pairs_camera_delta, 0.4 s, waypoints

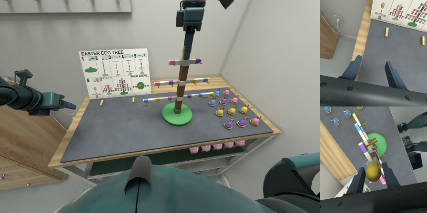R 95 -195 386, 2 71 70, -12 70 -70, 40. L -399 4 444, -8 20 98, 99 -9 10, 56. Base. Camera 1339, 0 -72 -70

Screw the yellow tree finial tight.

R: position x=+0 y=-1 z=-2 rotation rx=-0.3 ry=-22.9 rz=-22.3 | L: position x=+0 y=+0 z=+0 | base forward=+0 left=+0 turn_left=+0.0
